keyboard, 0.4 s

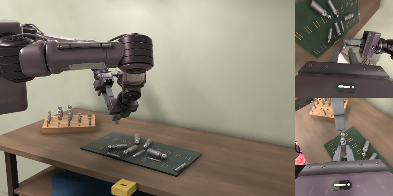R -120 441 1354, -33 71 62, 89 0 46, 14. L -147 396 1402, 32 71 -63, 33 -71 -63, 29. Base. Camera 586, 0 25 97, 100 -2 0

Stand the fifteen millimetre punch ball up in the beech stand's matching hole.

R> d1 x14 L> d2 f3 s3
